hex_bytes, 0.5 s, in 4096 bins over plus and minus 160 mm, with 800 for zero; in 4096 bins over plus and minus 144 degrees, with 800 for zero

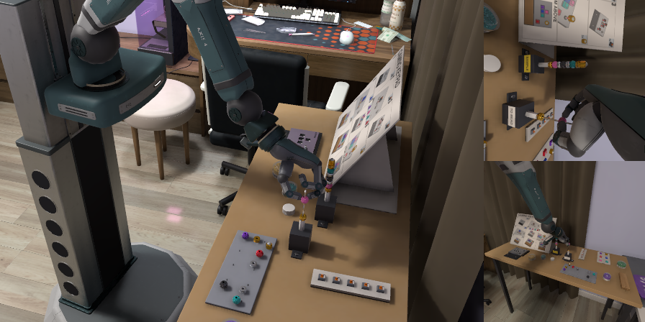R 142 696 828, 10 73 -67, 99 0 14, 3, tips 18 33 107, 18 58 109, 7 44 67. Camera 828, 1 58 81, 100 -1 0

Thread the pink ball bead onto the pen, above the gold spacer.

922802945800800800FFF800800800800800800800800800
